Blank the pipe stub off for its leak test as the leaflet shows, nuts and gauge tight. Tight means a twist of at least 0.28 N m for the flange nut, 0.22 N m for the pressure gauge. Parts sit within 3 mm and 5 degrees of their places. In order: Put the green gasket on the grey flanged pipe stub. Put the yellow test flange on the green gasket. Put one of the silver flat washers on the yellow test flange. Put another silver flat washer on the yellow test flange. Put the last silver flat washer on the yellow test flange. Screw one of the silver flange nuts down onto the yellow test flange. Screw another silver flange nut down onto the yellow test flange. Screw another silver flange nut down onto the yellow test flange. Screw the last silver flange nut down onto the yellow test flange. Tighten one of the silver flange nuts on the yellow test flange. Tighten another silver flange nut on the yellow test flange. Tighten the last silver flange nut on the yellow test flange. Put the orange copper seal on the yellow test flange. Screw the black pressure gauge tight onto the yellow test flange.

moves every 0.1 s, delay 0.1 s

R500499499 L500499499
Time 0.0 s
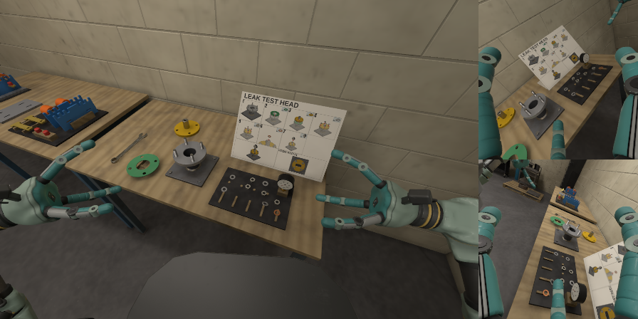C547 R546586307406507533533511594142t500418647i571541647m429541647e611623232 L423583310586507551551492415142t500582647i571459647m429459647e396630240 E503546

B501502499
B503509497
B506517493
B509526490
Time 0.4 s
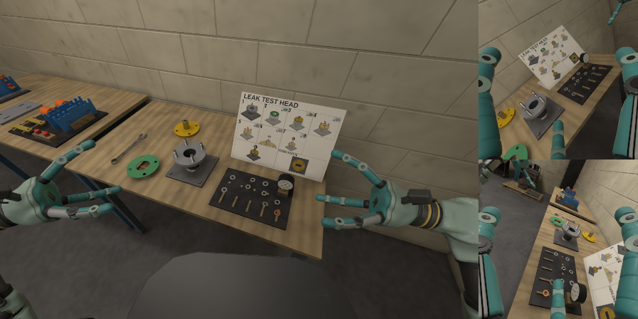C547 R546586308406506533533511594142t500418647i571541647m429541647e610623233 L423582311586507551551492415142t500582647i571459647m429459647e394631241 E503546

B511535487
B514543484
B517550481
B519556479
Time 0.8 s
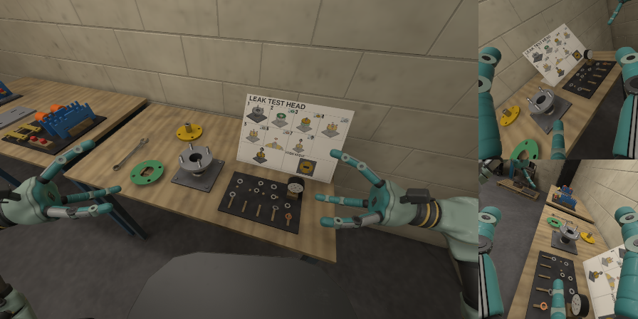C547 R546586308406507533533511594142t500418647i571541647m429541647e611623233 L423583311586507551551492415142t500582647i571459647m429459647e395630240 E503546

B521561477
B523564475
B524567474
B524568473
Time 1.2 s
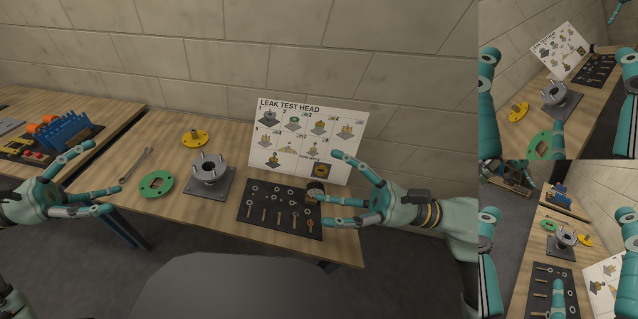C547 R546586308406507533533511594142t500418647i571541647m429541647e611623232 L423583311586507551551492415142t500582647i571459647m429459647e395630240 E503546

B524569473
B523568474
B523567475
B522563476
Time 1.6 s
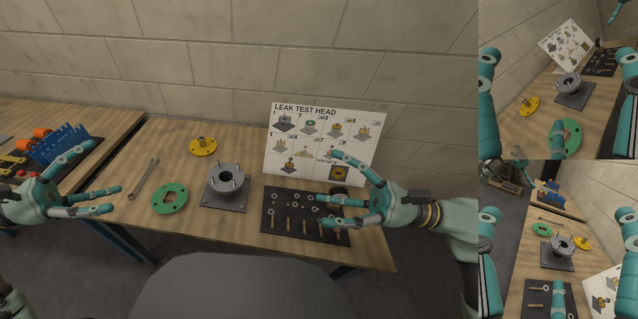C547 R546586307406507533533511594142t500418647i571541647m429541647e615623232 L423583311586507551551492415142t500582647i571459647m429459647e399630238 E503546

B520559477
B518553480
B516547482
B514539485
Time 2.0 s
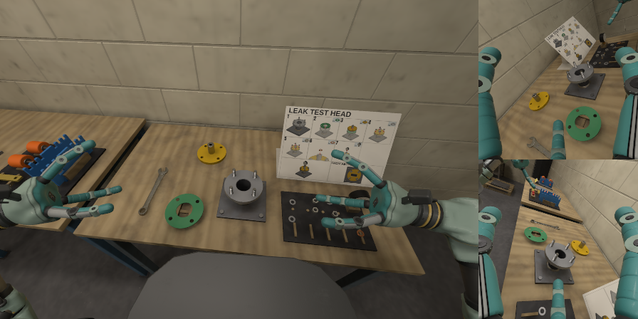C547 R547586307406507533533511594142t500418647i571541647m429541647e613623231 L424583310586507551551492414142t500582647i571459647m429459647e397630240 E503546

B511532488
B508523491
B504514494
B502506498
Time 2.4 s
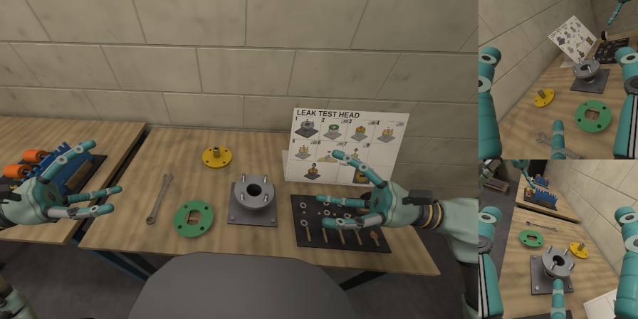C547 R547586307406507533533511594142t500418647i571541647m429541647e613623231 L424583310586507551551492414142t500582647i571459647m429459647e397631239 E503546

hold
hold
hold
hold
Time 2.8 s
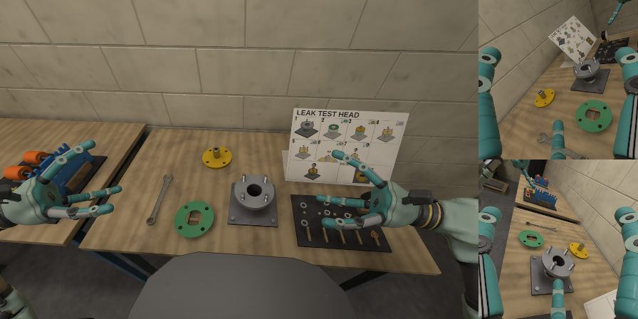C547 R546586307406507533533511594142t500418647i571541647m429541647e611623232 L423582310586507551551492415142t500582647i571459647m429459647e395631240 E503546

hold
hold
hold
hold
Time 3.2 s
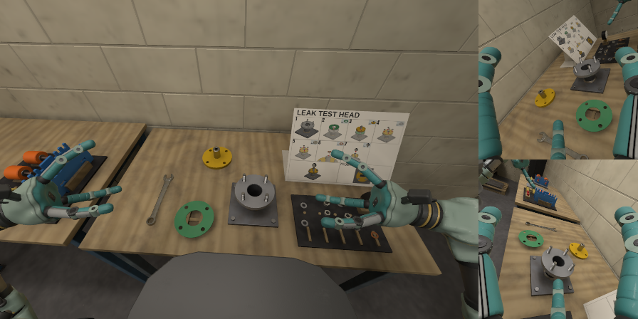C547 R546586307406507533533511594142t500418647i571541647m429541647e612623232 L423583310586507551551492415142t500582647i571459647m429459647e396630240 E503546

R501500499 L501499499
R500505499e500506501 L500505499e500506501
R500513499e500514501 L500513499e500514501
R500523499e500523500 L500523499e501523499
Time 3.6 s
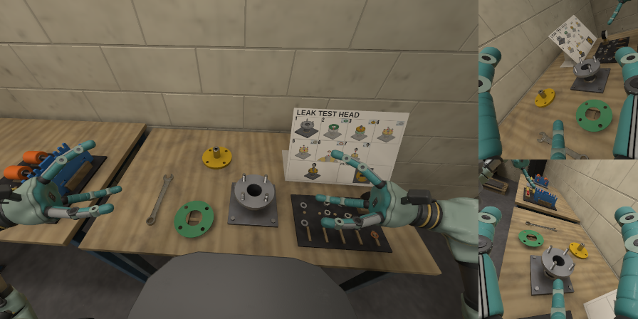C547 R546587307406507533533511594142t500418647i571541647m429541647e611623232 L423583310586507551551492415142t500582647i571459647m429459647e396631240 E503546

R500528499e499527499 L500528499e501527498
R500528499e499527499 L500529499e501527498
R500526499e500526500 L500526499e500526499
R500521499e501524503 L500520499e498524503
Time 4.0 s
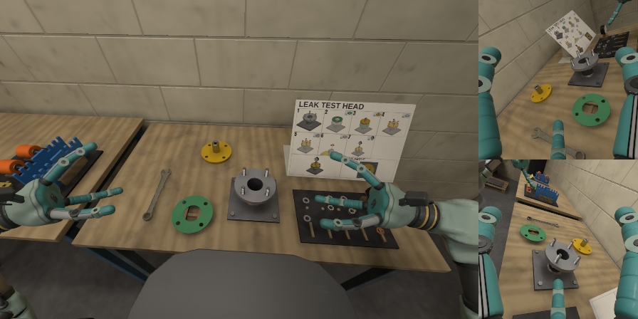C547 R546588307406507533533511594142t500418647i571541647m429541647e611623231 L423584311586507551551492415142t500582647i571459647m429459647e396631239 E503546

R500512499e502518505 L500512499e497518506
hold
hold
hold
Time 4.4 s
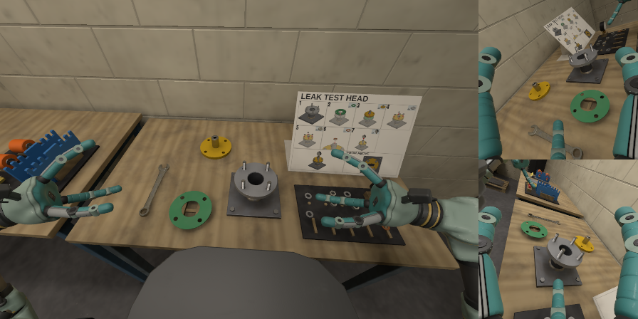C547 R546586307406507533533511594142t500418647i571541647m429541647e612623232 L423582311586507551551492415142t500582647i571459647m429459647e396630240 E503546

R500500498 L500499498
hold
hold
E490505
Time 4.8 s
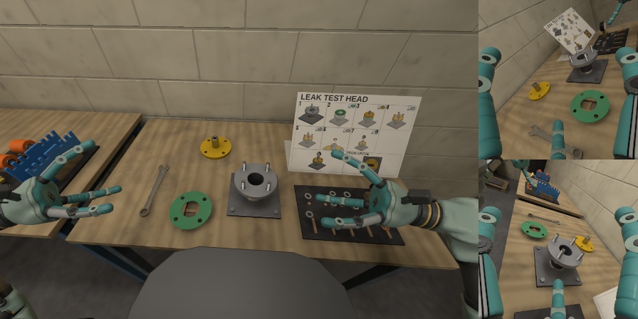C547 R546586307406507533533511594142t500418647i571541647m429541647e611623232 L423583310586507551551492415142t500582647i571459647m429459647e396630240 E503546

E470513
E453521
E452521
hold
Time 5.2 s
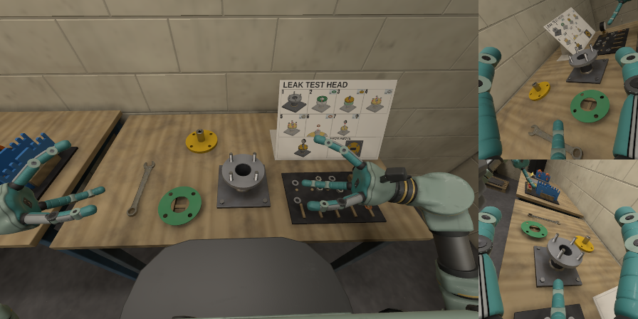C550 R534585314402507519519511597142t500418647i571541647m429541647e610622249 L412581299578507563563492423142t500582647i571459647m429459647e395629226 E495550

hold
hold
hold
hold
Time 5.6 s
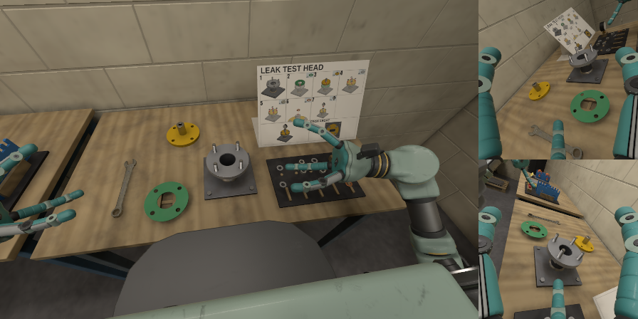C552 R530584317401507513514511598142t500418647i571541647m429541647e609621256 L408581295574507567567492427142t500582647i571459647m429459647e396629220 E492552

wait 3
R499499499
R497499500499499499500
R493499500497498499500
R490499500495497498500
R487500500494496497500
